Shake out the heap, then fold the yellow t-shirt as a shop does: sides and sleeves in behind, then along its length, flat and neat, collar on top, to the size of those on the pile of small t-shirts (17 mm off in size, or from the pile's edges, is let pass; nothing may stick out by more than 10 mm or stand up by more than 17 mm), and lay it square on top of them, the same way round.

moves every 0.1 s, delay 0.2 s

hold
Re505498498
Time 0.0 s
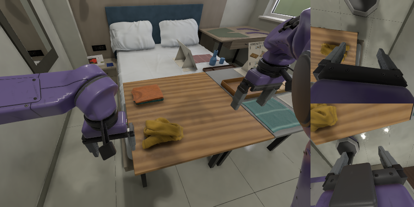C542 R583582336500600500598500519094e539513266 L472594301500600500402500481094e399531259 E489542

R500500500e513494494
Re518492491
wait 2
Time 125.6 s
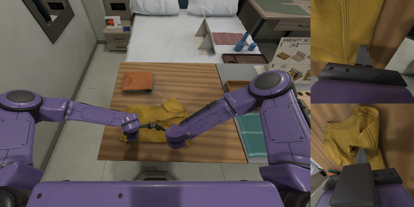C557 R528681316511591541476542413000e583575307 L474685308500600499499499400000e403586299 E500557

R506501525
R505501525498501500500
R504501523496500501500
R504501522494500502500
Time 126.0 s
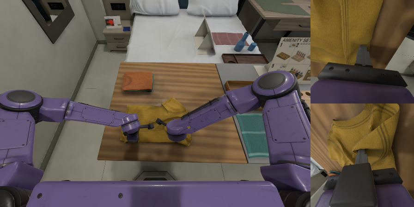C557 R530682324511591541475542413000e585575307 L474684308500600500498500400000e403586299 E500557

R504501520492500503500
R504501518491500503500
R503501517490500503500
R502501516490500503500
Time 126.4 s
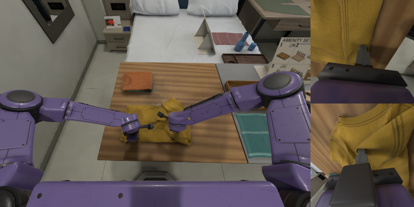C557 R531682331510594534474535410000e587575306 L474684308500600500498500400000e403586299 E500557

R502501514491500503500
R501500511492500502500
R501500508494500502500
hold
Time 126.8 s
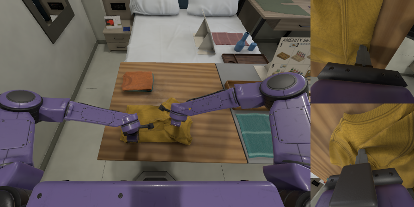C557 R532683336507597524473525407000e589575305 L474684308500600500498500400000e403586299 E500557

hold
hold
hold
hold
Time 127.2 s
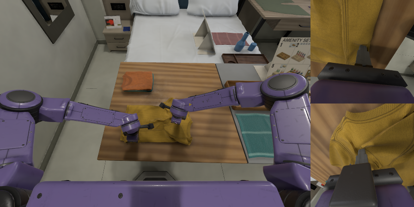C557 R532683337506598520473521406000e590575305 L474684308500600500498500400000e403586299 E500557

R500495502 L500501500
R501490504 L500502500
R502483505 L500503500
R503478505 L500503500
R506477501500497500500
R510478495499494500500
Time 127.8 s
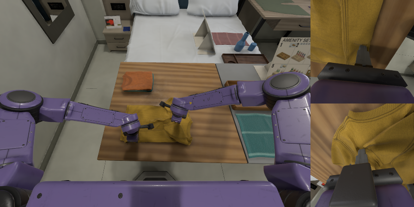C557 R532680338506598520473521406000e591574305 L474685308500600500498500400000e404586299 E500557

R517481486498491500500
R523483478498490500500 L500500500
R528485471499490500500 L499494500
R531487465499490500500 L498486501
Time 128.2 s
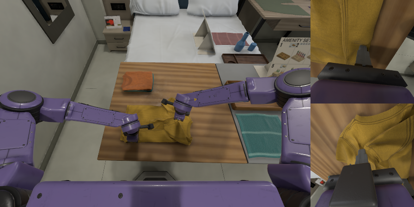C557 R535673337505598520478520405000e595569302 L475685308500600500498500400000e404586299 E500557

R531489461498490500500 L495474502e488487495
R529491460498490500500 L492466502
R524494460498491500500 L488465504
R520497461499493500500e527498474 L484470505
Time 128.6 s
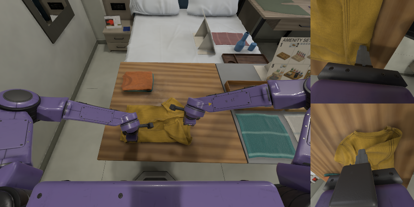C557 R544669327502598519489519402000e606563295 L474682308500600500498500400000e402584298 E500557

R516500461499495500500e522502477 L478475507
R513502461 L472478509
R510504460 L465481511
R508505460 L460484512
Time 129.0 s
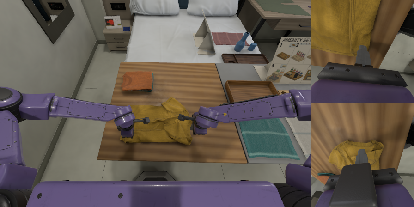C557 R552667315500598518497518402000e615562286 L469671310500600500498500400000e396578295 E500557

R506506461 L454487515
R505507465 L450490516
R503507472 L454493515
R502506479 L463496512
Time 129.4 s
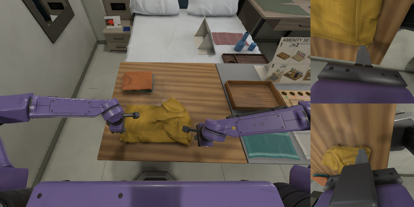C557 R555669302500598517498517402000e620563281 L457666314500600500498500400000e387573287 E500557

L477498507
R500502494
L496500501
R500500499
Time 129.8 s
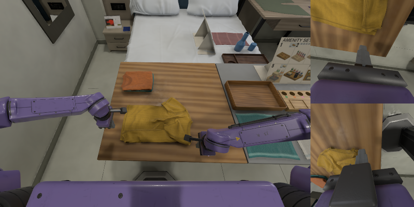C557 R556670294500598517498517402000e622565279 L445664318500600500498500400000e380571279 E500557

hold
hold
R494501504498500500500
R487502509496500500500
R479504514493500500500
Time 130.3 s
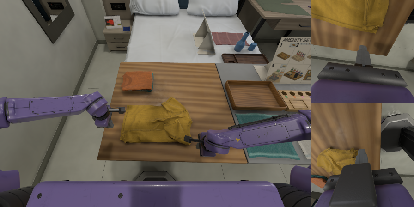C557 R556671294500599517498517402000e622565279 L443664318500600500498500400000e380571278 E500557

R474505517491500500500
R474507517490500500500
R476510516490500501500
R481514514492500501500
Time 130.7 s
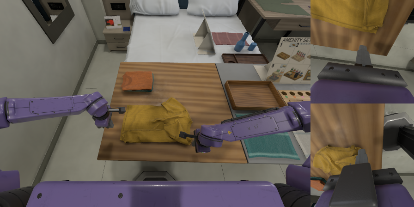C557 R550672297501599511498511401000e616565286 L443664318500600500498500400000e380571278 E500557

R487518512494500501500
R492520510
R496520507
R498516505
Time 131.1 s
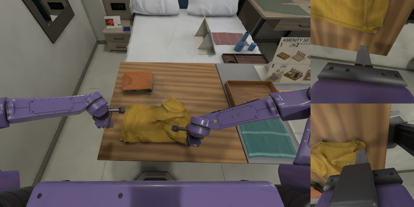C557 R544676302500600501498501400000e608567294 L443664318500600500498500400000e380571278 E500557

R499512504
R499510504
R499509505
R498508506
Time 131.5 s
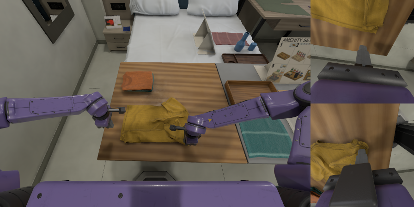C557 R543681304500600500498500400000e606571296 L443664318500600500498500400000e380571278 E500557

R498506507
R498504509
R498503510
R498502510
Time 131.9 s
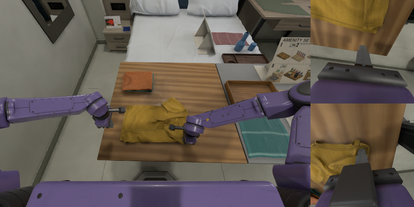C557 R542684306500600500498500400000e604573297 L443664318500600500498500400000e380571278 E500557

R498501509
hold
R499499503
R500494501
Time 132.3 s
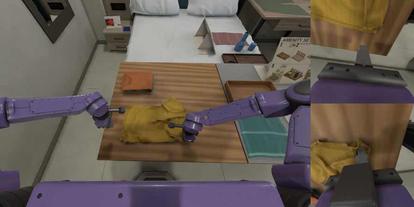C557 R542685309500600500498500400000e603573298 L443664318500600500498500400000e380571278 E500557

R500487501
R499478501
R497474501e506487495
R490479501
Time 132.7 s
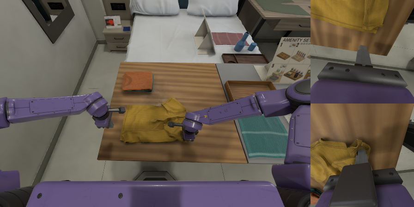C557 R541683310500600500498500400000e603572298 L443664318500600500498500400000e380571278 E500557

R483488503
R471495505
R462499507
R458500507
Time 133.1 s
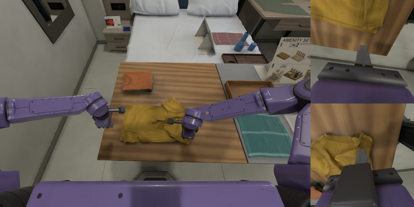C557 R539677310500600500498500400000e603569298 L443664318500600500498500400000e380571278 E500557

R459501506
R466507503
R475513501
R484519499
